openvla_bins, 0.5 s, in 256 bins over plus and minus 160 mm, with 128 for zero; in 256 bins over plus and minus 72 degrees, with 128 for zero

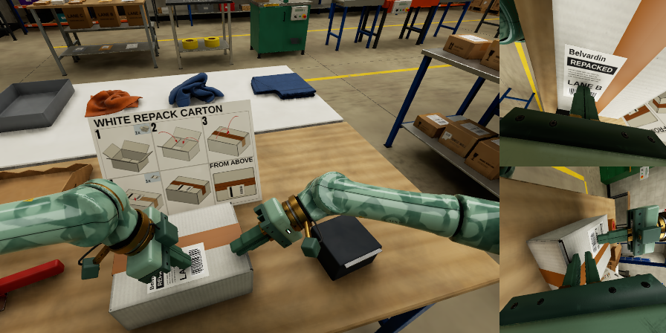R -22 165 498, -83 53 14, -47 -56 -68, 10. L -129 185 478, 41 59 69, -28 -64 72, 0. Base. Head -14 41. Camera 574, 0 -75 -66

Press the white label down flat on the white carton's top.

128 128 128 128 128 128 28 120 130 126 128 128 128 12 128 128 128 128 128
